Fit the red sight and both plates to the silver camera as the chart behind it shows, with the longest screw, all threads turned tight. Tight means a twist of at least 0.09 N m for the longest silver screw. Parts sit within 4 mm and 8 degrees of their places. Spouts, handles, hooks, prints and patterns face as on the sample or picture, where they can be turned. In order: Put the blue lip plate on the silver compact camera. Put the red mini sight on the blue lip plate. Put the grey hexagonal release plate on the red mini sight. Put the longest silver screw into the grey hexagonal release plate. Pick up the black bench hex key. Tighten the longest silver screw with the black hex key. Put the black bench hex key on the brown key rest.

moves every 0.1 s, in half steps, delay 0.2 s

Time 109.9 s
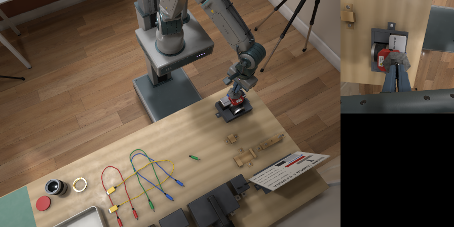C566 R564713370500600500436500577004e507615424

R502506500500476500500
R502506500500476500500
R502506500500476498500
R500506500500476498500
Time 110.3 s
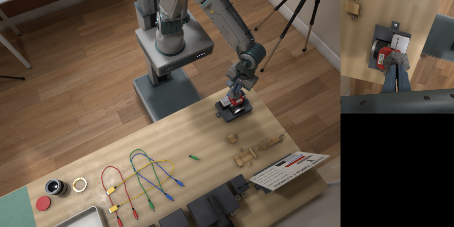C566 R563713370499600500424499564004e506615423

R500506500500476498500
R502506500500476500500
R502506498500478500500
R502506498500478500500
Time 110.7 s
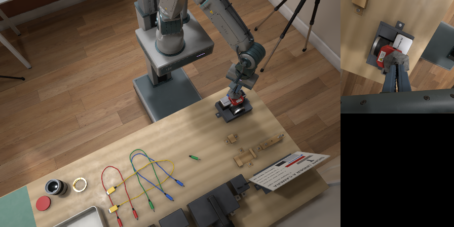C566 R563713370500600500415500553004e506615423

R500506500500476500500
R500506500500476500500
R500506500500476500500
R500506500500476498500
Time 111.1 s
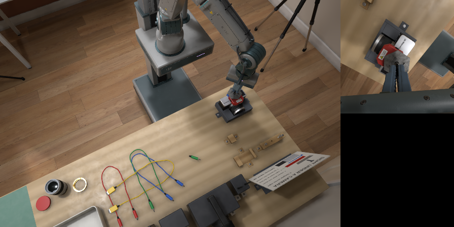C566 R564713370500600500408500540004e505616422

R502506500500476498500
R502506500500476500500
R502506500500476500500
R502506500502476500500
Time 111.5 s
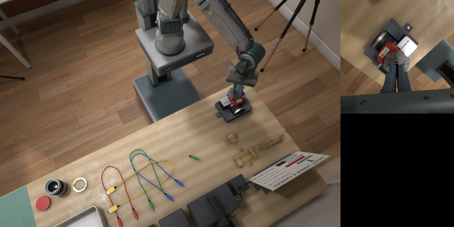C566 R563713370500600500403500525004e504616422

R500506500502476500500
R500506500500478500500
R500506500500478498500
R502508500500484498500
